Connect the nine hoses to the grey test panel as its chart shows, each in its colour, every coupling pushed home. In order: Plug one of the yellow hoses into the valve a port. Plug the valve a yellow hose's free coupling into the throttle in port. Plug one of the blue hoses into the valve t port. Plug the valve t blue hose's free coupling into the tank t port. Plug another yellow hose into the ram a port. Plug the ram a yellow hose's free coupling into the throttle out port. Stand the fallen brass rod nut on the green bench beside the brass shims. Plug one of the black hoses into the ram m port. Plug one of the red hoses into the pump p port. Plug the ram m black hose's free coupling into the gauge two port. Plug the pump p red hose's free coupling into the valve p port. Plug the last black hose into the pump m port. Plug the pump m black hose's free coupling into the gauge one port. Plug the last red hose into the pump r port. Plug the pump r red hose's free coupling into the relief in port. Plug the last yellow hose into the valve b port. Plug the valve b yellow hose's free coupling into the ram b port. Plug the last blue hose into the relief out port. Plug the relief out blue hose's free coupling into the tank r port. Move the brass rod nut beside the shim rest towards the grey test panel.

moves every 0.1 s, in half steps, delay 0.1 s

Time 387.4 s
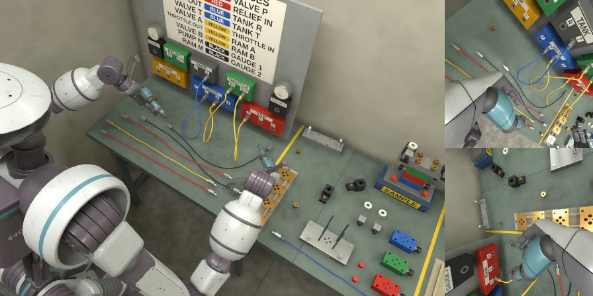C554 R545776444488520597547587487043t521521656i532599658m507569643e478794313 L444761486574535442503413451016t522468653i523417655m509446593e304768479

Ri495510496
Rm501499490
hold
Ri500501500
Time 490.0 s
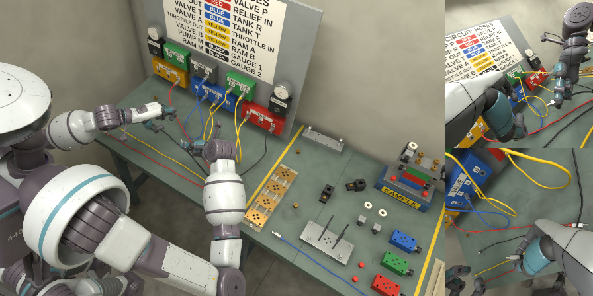C554 R467786462411529535540586531001t521543653i524572655m509556579e505778322 L449773483546585525425553459019t524469633i525415635m508446592e296784455

R541424467498528498500 L410524545495462509500
R553418467496532499500 L412526545495462509500e463506457
R563428476493536497500 L414528544495462509500e465504461
R573444488493538497500 L425524540495466507500e474504466
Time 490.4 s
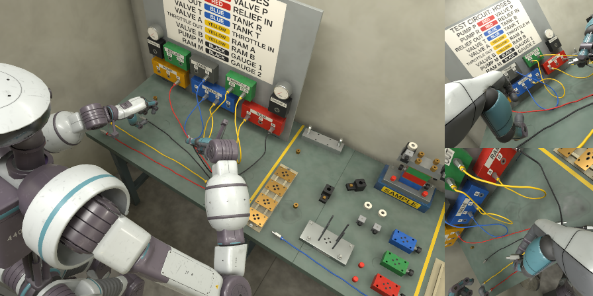C554 R476772456420531552546586520001t521543653i524572655m509556579e509773315 L427776494534589532437547438018t524469633i525415635m508446593e285784446

R581458497494538499500 L444518531497474507500
R586476506496538499500 L466514518499484506500
R593486513495538497500 L487508506
R594492517493538497500 L496504501500496502500
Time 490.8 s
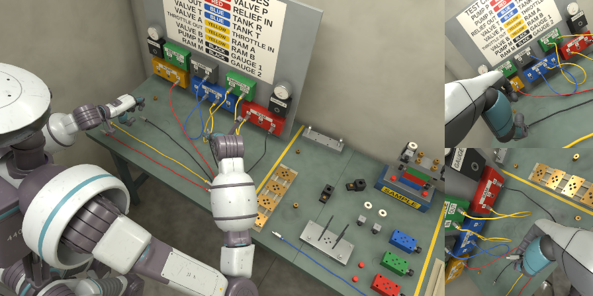C554 R494762456438535571551586502001t521543653i524572655m509556579e513768314 L414780501525590535448543426018t524469633i525415635m508446593e281784440

R594492519493540497500
R594494519495540497500
R594492519495540497500
R592494520493540497500 L502500500
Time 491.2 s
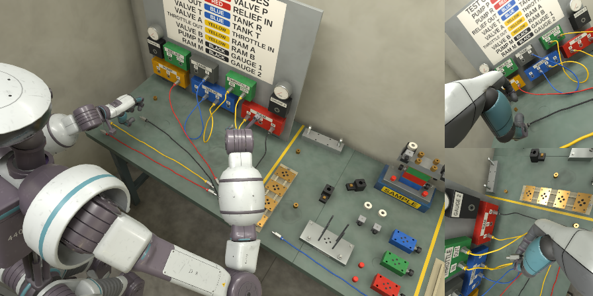C554 R515761461461539583551585484001t521543653i524572655m509556579e515767318 L413780501523591535449542425018t524469633i525415635m508446593e281784440

R593494524493538497500
R588498532495534497500
R582504542497528496500
R571508549498520498500
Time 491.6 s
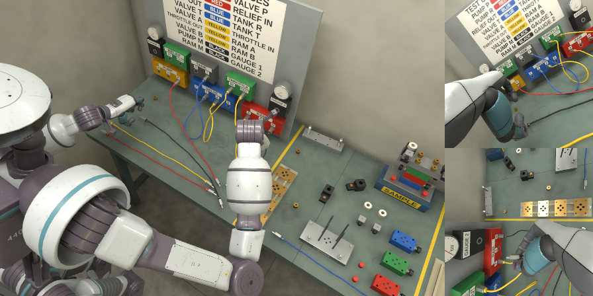C554 R536760466485543589546583468001t521543653i524572655m509556579e517766328 L413780501523591535449542425018t524469633i525415635m508446593e281784440

R559510553498514498500e508492562
R545512554498508498500e507490554
R536512547
R521510531
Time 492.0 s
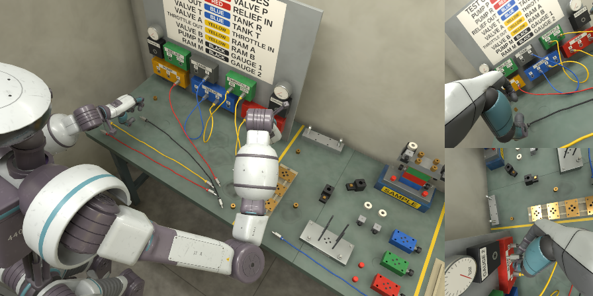C554 R549762477495545589543582462001t521543653i524572655m509556579e518765340 L413780501523591535449542425018t524469633i525415635m508446593e281784440

R508506515
hold
hold
hold
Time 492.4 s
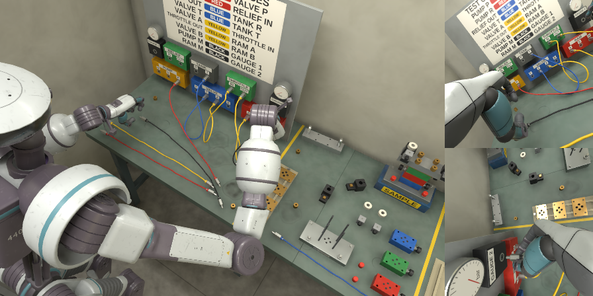C554 R552763481495545589543582461001t521543653i524572655m509556579e518764344 L413780501523591535449542425018t524469633i525415635m508446593e281784440

hold
Rt504522492
L500500502
hold
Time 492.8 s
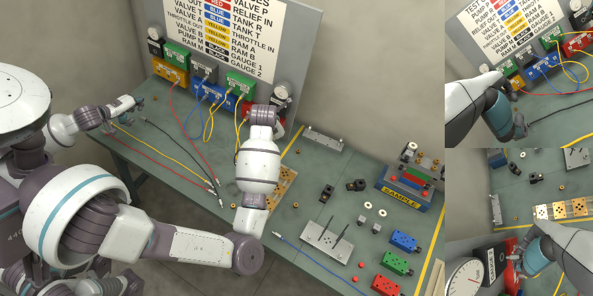C554 R552763481495545589543582461001t521543653i524572655m509556579e518765344 L413780501523591535449542425018t524469633i525415635m508446593e281784440

hold
hold
hold
R503500504
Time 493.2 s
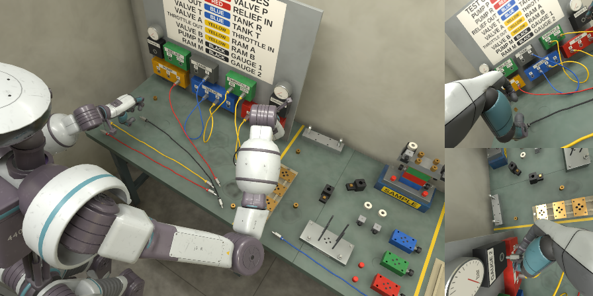C554 R552763481495545589543582461001t521543653i524572655m509556579e518765344 L413780501523591535449542425018t524469633i525415635m508446593e281784440

R505500507498500502500
R506500509496500503500
R506498511496500503500
R508500511
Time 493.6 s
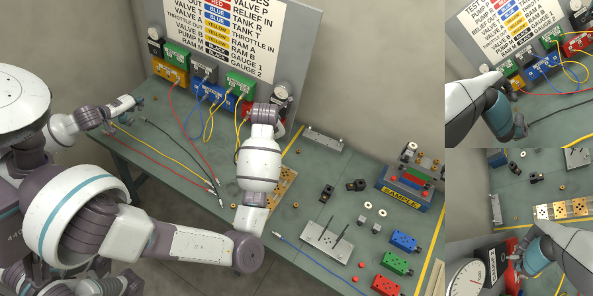C554 R553763482495545589542582461001t521543653i524572655m509556579e519764346 L413780501523591535449542425018t524469633i525415635m508446593e281784440

R508500509498500500500
R505498507
R505498507
R505500507
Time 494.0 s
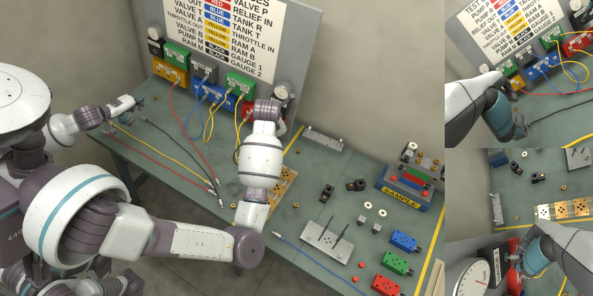C554 R554763485494547588541581459001t521543653i524572655m509556579e519763349 L413780501523591535449542425018t524469633i525415635m508446593e281784440

R505500507
R506500509
R508500511
R500502502500500500500t506521493i504476491
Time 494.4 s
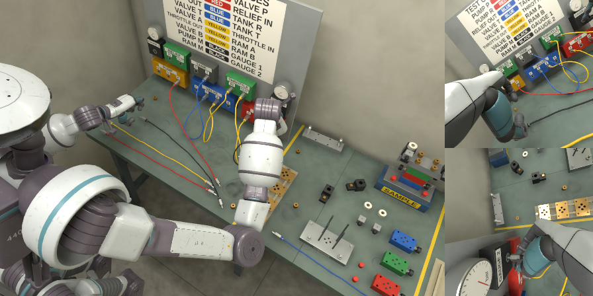C554 R555763485494547588541581459001t520543653i524573655m509556579e519763351 L413780501523591535449542425018t524469633i525415635m508446593e281784440

R498500498
hold
hold
hold
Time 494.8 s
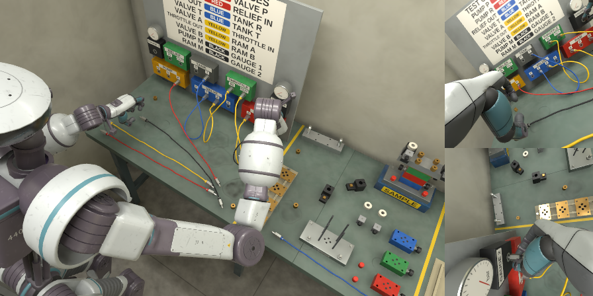C554 R555763486494547588541581459001t522542653i524572655m509555578e519763351 L413780501523591535449542425018t524469633i525415635m508446593e281784440

hold
Rt503519494i503480493
Rt501508498i501492498
Rt500499500i500501500
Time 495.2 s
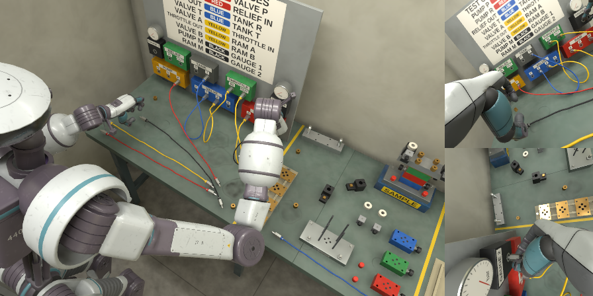C554 R555763486494547588541581459001t522542653i524572655m509555578e519763351 L413780501523591535449542425018t524469633i525415635m508446593e281784440

hold
hold
R499498496t501500500i500500499
R501490480t501498500i500502500
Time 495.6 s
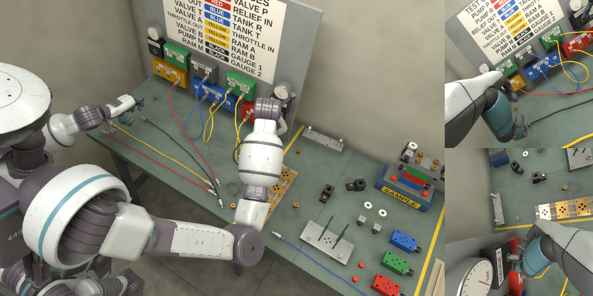C554 R555763486494547588541581459004t522540653i524574655m509555578e519763351 L413780501523591535449542425018t524469633i525415635m508446593e281784440

R500482464502502498500t500494500i499507500m500500502
R498480462509510492500t499491499i498511499m500499506
R491486471517516489500t499494500i499507500m500499505
R488494478518518487500t500498500m500499509e467542469
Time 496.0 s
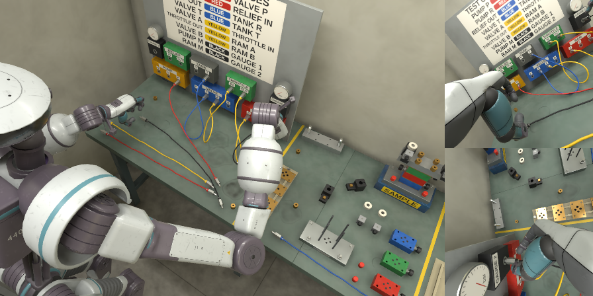C554 R555760480498545589542581460012t522535653i523581655m509555581e519764345 L413780501523591535449542425018t524469633i525415635m508446593e281784440

R489494482518518485500m500500506e449558484
R487496484518520485500t500501500i500499500m499501505e436566494
R489496483520520487500m499500503e431566501
R492496485517516489500m500500503e438556502
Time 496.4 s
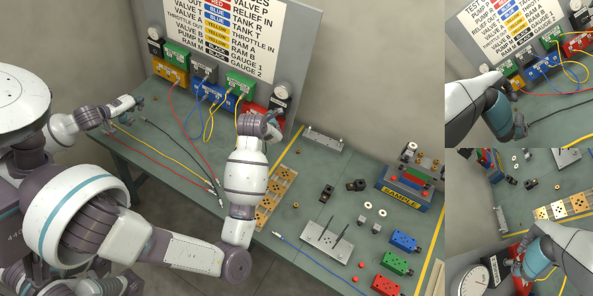C554 R554758475515532594545582465016t522533653i523584655m509554589e509774340 L413780501523591535449542425018t524469633i525415635m508446593e281784440

R492500489511512490500e452540504
Rm500500502e472522504
R500504500502504498500
R502498502502502500500
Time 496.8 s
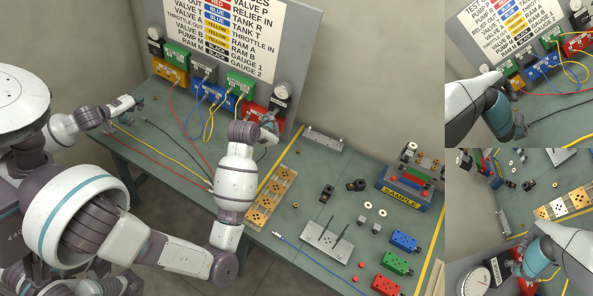C554 R553757473525523594548582468016t522533653i523584655m509554592e500783341 L413780501523591535449542425018t524469633i525415635m508446593e281784440

R500500500
hold
Rt500495501i500507501m500500505
Rt499481502i501520502m499505525
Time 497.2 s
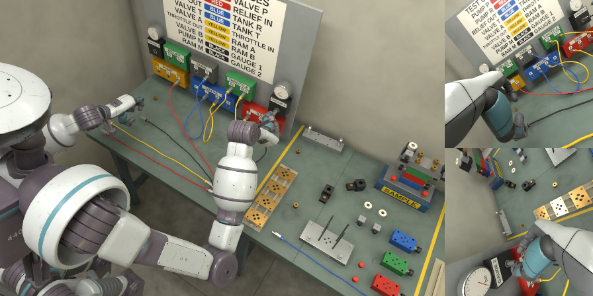C554 R553757473525522594547582468015t522533653i523584655m508554593e499784341 L413780501523591535449542425018t524469633i525415635m508446593e281784440

Rt500465501i505533501m498533551
Rt500463498i508532498m497562553
Rt501472496i507526496m502562532
Rt500485497i506514497m503545509
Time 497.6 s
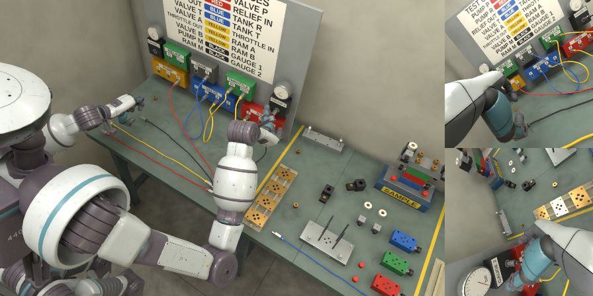C554 R553757473525522594547582468092t521496654i529620656m506598652e499784341 L413780501523591535449542425018t524469633i525415635m508446593e281784440

Rm503521501
hold
Rm500503500
Rt500508502i501495501m500496500
R500502502t500512502i501491501m500492500e489508510
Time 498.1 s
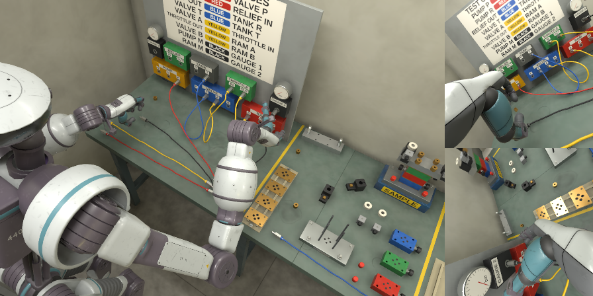C554 R553757473525522594547582468119t521486652i533630654m509630655e499784341 L413780501523591535449542425018t524469633i525415635m508446593e281784440

R499504504t500514501i500489501m500489500e480514517
R497504507t500511500i500490500m500489500e477516520
R499504506t500509500i500490500m500489500e477514520
R499504504t500509500i500490500m500490500e477514520
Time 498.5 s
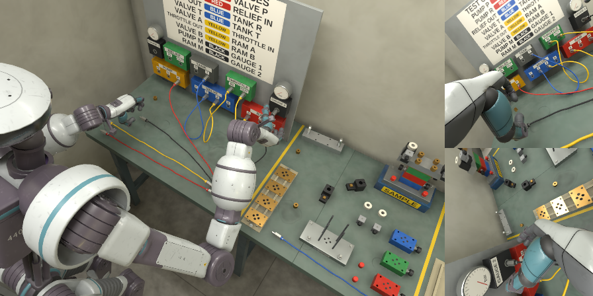C554 R553758474525522594547582468096t521501654i534617655m509618655e496786344 L413780501523591535449542425018t524469633i525415635m508446593e281784440

R499506504t500510500i500490500m500489500e477514520
R499504504t500510500i500490500m500489500e477514520
R499504504t500509500i500490500m500489500e480512517
R499504504t500509500i500489500m500489500e487506510
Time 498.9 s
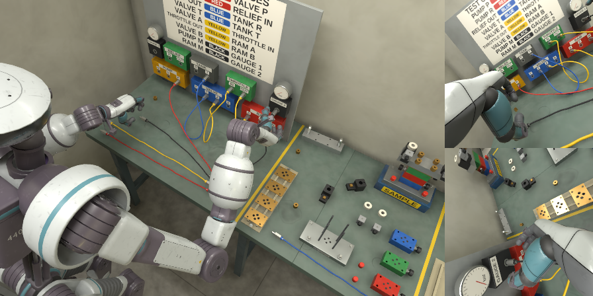C554 R552759475525522594547582468071t521513654i534604655m509604655e491789348 L413780501523591535449542425018t524469633i525415635m508446593e281784440

R499504504t500509500i500489500m500489500e495502505
R499502504t500509500i500493500m500493500e498500502
R499506504t500508500i500495500m500495500e498502502
R499504504500498500500t500503500i500496500m500496500e498500502
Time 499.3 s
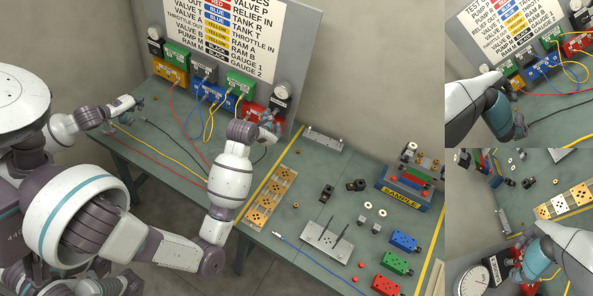C554 R552759476525522594547582468047t521524654i534591655m509591655e489790349 L413780501523591535449542425018t524469633i525415635m508446593e281784440

R499504504t500499500i500498500m500499500
Rt500505499i500495499m500496499
Rt500501500i500499500m500499500
Rt500504499i500498499m500497499
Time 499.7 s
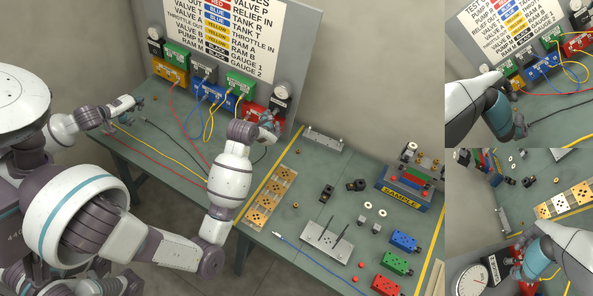C554 R552760476524522594548582468040t521527653i534587655m509588655e489790349 L413780501523591535449542425018t524469633i525415635m508446593e281784440

Rt500499500i500501500m500501500
Rt501500500
Rt500499500m500501500
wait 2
R503506516503502504500
R505512532503502506500e476508542
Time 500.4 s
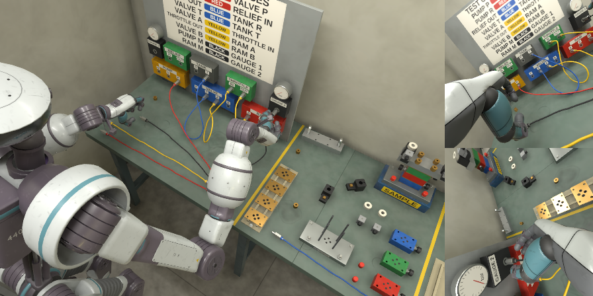C554 R552760476524522594548582468037t522529653i534586654m509587654e489790349 L413780501523591535449542425018t524469633i525415635m508446593e281784440

R506512538503500506500e464512556
R507508531e477506544
R505504517
hold
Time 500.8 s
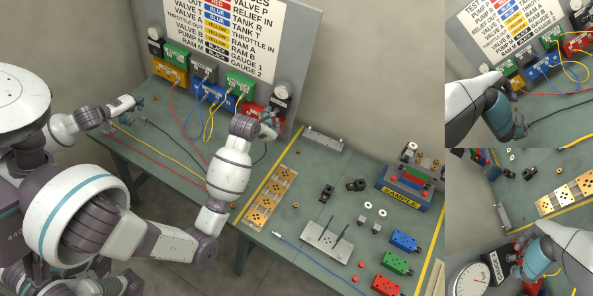C554 R553763484524521595545584470037t522529653i534586654m509587654e484791358 L413780501523591535449542425018t524469633i525415635m508446593e281784440

hold
hold
Rt500501500i500499500m500499500
Rt500505500i500496500m500496500
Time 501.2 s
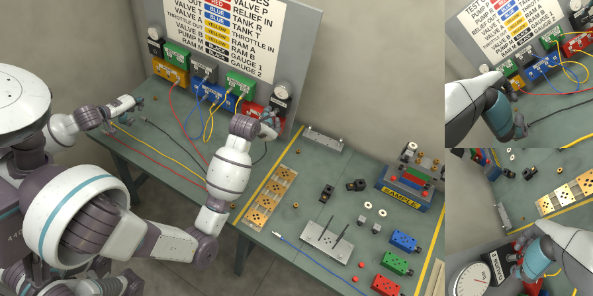C554 R553762484524521595545584470037t522529653i534586654m509587654e484791359 L413780501523591535449542425018t524469633i525415635m508446593e281784440

hold
R502500500t500504500i500495500m500496500
Rt500503500i500495500m500496500
Rt500503500i500495500m500496500
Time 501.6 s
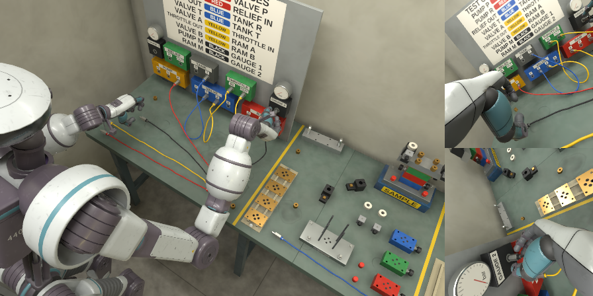C554 R553762484524521595545584470028t522534653i534581654m509582654e484791359 L413780501523591535449542425018t524469633i525415635m508446593e281784440

Rt500503500i500495500m500496500
Rt500503500i500495500m500496500
Rt499504500i500495500m500496500
Rt499504500i500495500m500496500
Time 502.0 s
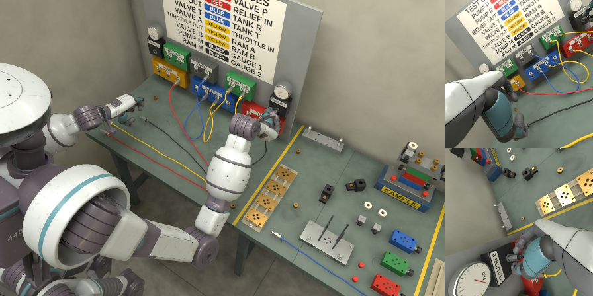C554 R553762484524521595545584470020t522537653i534576655m509578654e484791359 L413780501523591535449542425018t524469633i525415635m508446593e281784440

Rt500504500i500501500m500496500
Rt500504500i500502500m500496500
Rt500504500i500502500m500495500
Rt500504500m500501500
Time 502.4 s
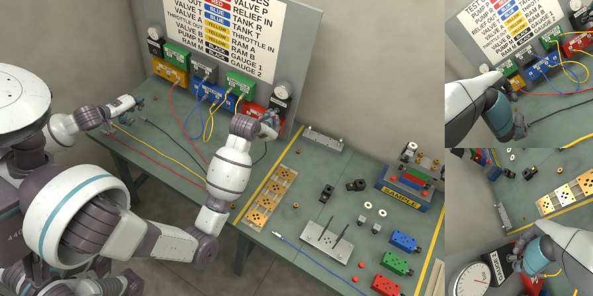C554 R553762484524521595545584470011t521542653i534575655m509573655e484791359 L413780501523591535449542425018t524469633i525415635m508446593e281784440

Rt500504500m500502500
Rt500504500
Rt500504500
Rt500504499i499496499m500497499
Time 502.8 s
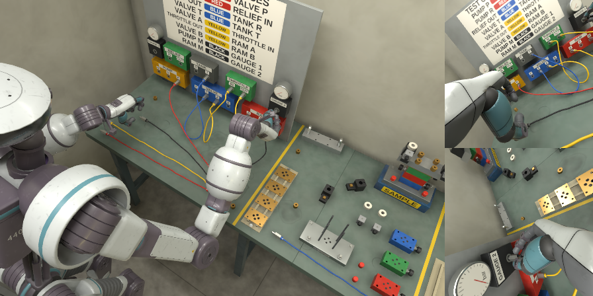C554 R553762484524521595545584470008t521546653i534575655m509574655e484791359 L413780501523591535449542425018t524469633i525415635m508446593e281784440

R500500500t502516494i498490497m500491496
Rt504528487i497485494m499486493
Rt504531485i498485494m499485492
Ri498485494m499485493
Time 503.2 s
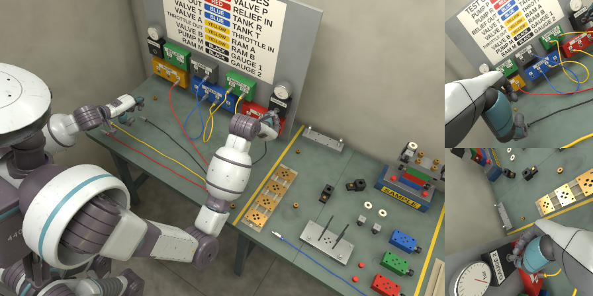C554 R553762484524521595545584470000t521552651i533572654m509572654e484791359 L413780501523591535449542425018t524469633i525415635m508446593e281784440

hold
hold
hold
R501502504
R503502506
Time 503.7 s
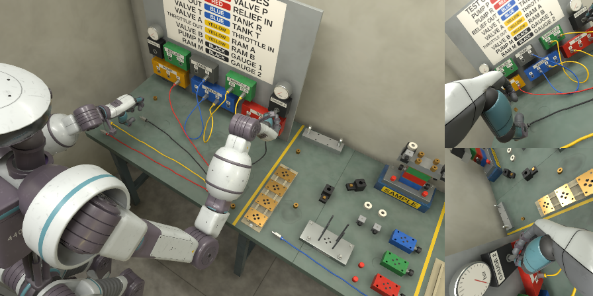C554 R553762484524521595545584470000t521553651i534571654m510572654e484791359 L413780501523591535449542425018t524469633i525415635m508446593e281784440

hold
R505502507500500502500
R508502509506500509500
R508502509513500518500
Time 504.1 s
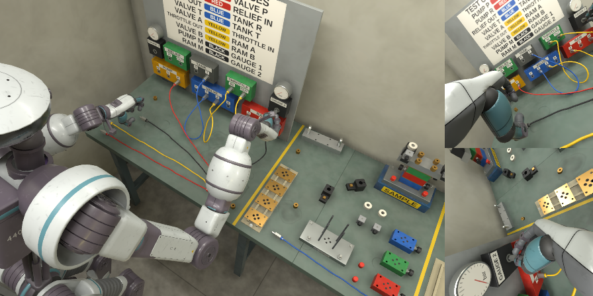C554 R553762484524521595545584470000t521553651i534571654m510572654e483791359 L413780501523591535449542425018t524469633i525415635m508446593e281784440

R508504511516500524500
R508504513513500520500
R508502513500500502500
R507500517489500483500e520488499
